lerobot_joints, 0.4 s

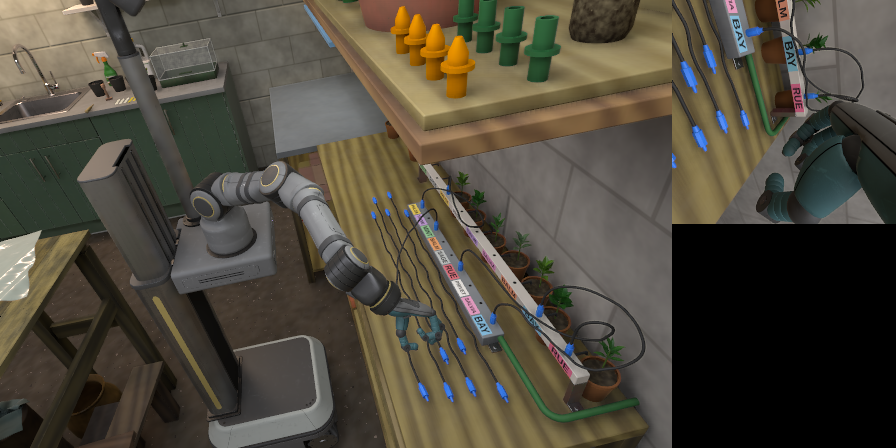R joints 32 68 -63 54 98 55 -110, 462 -531 154, 5 -53 -85, 100 10 0, 11, tips 14 23 91, 14 56 91, 5 37 62. Torso joints 574. Base. Camera 308 -977 814, 5 80 -60, 98 -16 -13
{"j1.pos": 31.6, "j2.pos": 68.0, "j3.pos": -62.7, "j4.pos": 53.7, "j5.pos": 97.8, "j6.pos": 55.5, "j7.pos": -110.3, "grip.pos": 14, "thumb_x.pos": 13.8, "thumb_y.pos": 22.7, "thumb_z.pos": 90.6, "index_x.pos": 14.3, "index_y.pos": 56.2, "index_z.pos": 91.4, "middle_x.pos": 5.0, "middle_y.pos": 36.7, "middle_z.pos": 62.2, "t1.pos": 573.8, "forward.pos": 0.0, "left.pos": 0.0, "turn_left.pos": 0.0}

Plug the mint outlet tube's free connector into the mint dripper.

{"j1.pos": 32.1, "j2.pos": 76.1, "j3.pos": -58.0, "j4.pos": 55.6, "j5.pos": 106.7, "j6.pos": 49.3, "j7.pos": -120.1, "grip.pos": 14, "thumb_x.pos": 13.6, "thumb_y.pos": 22.8, "thumb_z.pos": 90.2, "index_x.pos": 14.0, "index_y.pos": 56.5, "index_z.pos": 91.1, "middle_x.pos": 5.0, "middle_y.pos": 36.9, "middle_z.pos": 62.3, "t1.pos": 573.7, "forward.pos": 0.0, "left.pos": -0.1, "turn_left.pos": 0.0}
